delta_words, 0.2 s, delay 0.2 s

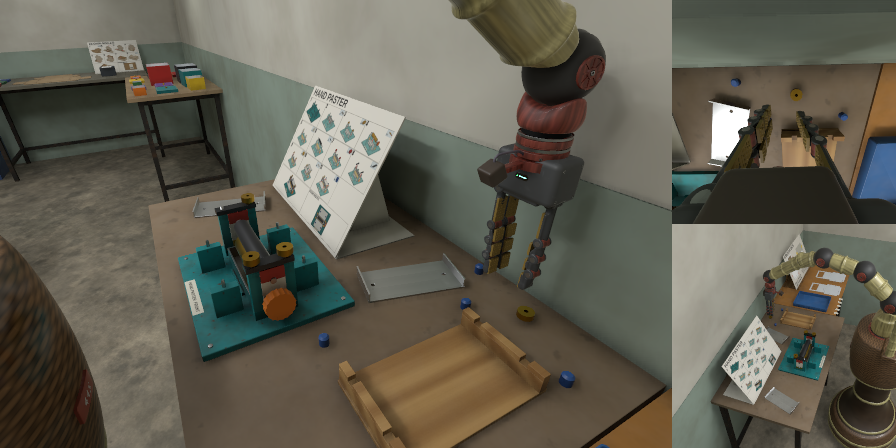R 254 340 466, -1 100 0, 47 1 -88, 40. Base. Camera 433, -2 49 87, 100 3 0

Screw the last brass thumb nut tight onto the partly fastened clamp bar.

R right 27 down 27 near 13 ccw 9 tipright 1 B500500500
